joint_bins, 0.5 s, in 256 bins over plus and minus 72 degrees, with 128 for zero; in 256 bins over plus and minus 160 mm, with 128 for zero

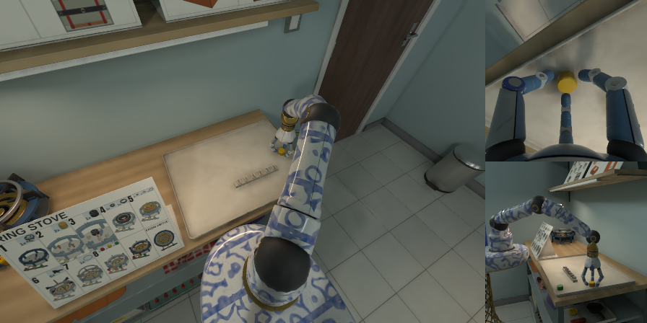R joints 51 66 23 66 -26 53 -146, 518 -366 827, -1 1 -100, -53 85 1, 45, tips 0 -31 147, 27 15 146, -27 15 147. Torso joints 583. Base. Camera 7 117 1601, 55 -28 -79, -46 -89 0

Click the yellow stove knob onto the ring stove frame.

128 129 128 128 128 128 128 66 128 132 128 125 126 128 132 126 128 128 128 128 128
